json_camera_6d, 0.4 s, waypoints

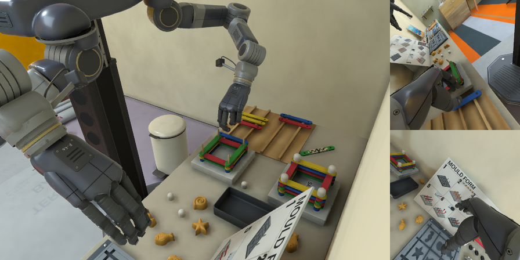R -129 124 434, 7 81 58, 90 20 -38, 96, tips 15 -12 123, 21 106 124, 4 106 125, -13 107 122, -28 104 102. L 113 -18 933, 7 81 58, 59 -50 63, 19, tips 15 -30 124, 23 -64 125, 6 -64 125, -10 -40 66, -22 -39 60. Base. Camera 1397, -7 -81 -58
{"right": {"position": [-0.129, 0.124, 0.434], "rotation": [0.428, -0.551, 0.716, 0.901, 0.201, -0.384], "gripper": 0.096, "thumb": [0.015, -0.012, 0.123], "index": [0.021, 0.106, 0.124], "middle": [0.004, 0.106, 0.125], "ring": [-0.013, 0.107, 0.122], "little": [-0.028, 0.104, 0.102]}, "left": {"position": [0.113, -0.018, 0.933], "rotation": [-0.802, -0.300, 0.517, 0.593, -0.504, 0.628], "gripper": 0.019, "thumb": [0.015, -0.030, 0.124], "index": [0.023, -0.064, 0.125], "middle": [0.006, -0.064, 0.125], "ring": [-0.010, -0.040, 0.066], "little": [-0.022, -0.039, 0.060]}, "base": [0.000, 0.000, 0.000]}

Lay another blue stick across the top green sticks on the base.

{"right": {"position": [-0.129, 0.124, 0.434], "rotation": [0.428, -0.551, 0.717, 0.901, 0.200, -0.384], "gripper": 0.096, "thumb": [0.015, -0.012, 0.123], "index": [0.021, 0.106, 0.124], "middle": [0.004, 0.106, 0.125], "ring": [-0.013, 0.107, 0.122], "little": [-0.028, 0.104, 0.102]}, "left": {"position": [0.128, 0.015, 0.977], "rotation": [-0.802, -0.305, 0.513, 0.596, -0.463, 0.656], "gripper": 0.018, "thumb": [0.015, -0.030, 0.124], "index": [0.023, -0.063, 0.125], "middle": [0.006, -0.064, 0.126], "ring": [-0.010, -0.040, 0.066], "little": [-0.021, -0.039, 0.060]}, "base": [0.000, 0.000, 0.000]}
